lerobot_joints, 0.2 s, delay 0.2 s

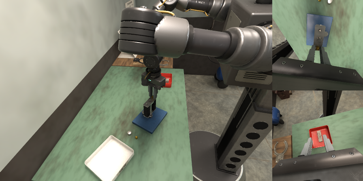R joints 106 -4 -146 69 -70 70 138, 483 -154 182, -64 -8 -77, -12 99 0, 36. L joints 106 27 -116 125 -67 2 71, 430 189 159, 1 0 -100, 91 -41 1, 17. Torso joints 764. Camera 299 743 640, 29 -73 -62, -94 -32 -7
{"right_j1.pos": 106.3, "right_j2.pos": -4.2, "right_j3.pos": -145.8, "right_j4.pos": 68.8, "right_j5.pos": -70.2, "right_j6.pos": 69.6, "right_j7.pos": 137.8, "right_grip.pos": 33, "left_j1.pos": 106.3, "left_j2.pos": 26.7, "left_j3.pos": -115.6, "left_j4.pos": 124.5, "left_j5.pos": -67.0, "left_j6.pos": 1.7, "left_j7.pos": 70.7, "left_grip.pos": 16, "t1.pos": 763.7}

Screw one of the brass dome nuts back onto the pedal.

{"right_j1.pos": 106.3, "right_j2.pos": -4.2, "right_j3.pos": -145.8, "right_j4.pos": 68.8, "right_j5.pos": -70.2, "right_j6.pos": 69.5, "right_j7.pos": 137.8, "right_grip.pos": 33, "left_j1.pos": 104.5, "left_j2.pos": 26.7, "left_j3.pos": -114.1, "left_j4.pos": 124.1, "left_j5.pos": -68.7, "left_j6.pos": 1.0, "left_j7.pos": 126.2, "left_grip.pos": 16, "t1.pos": 763.7}
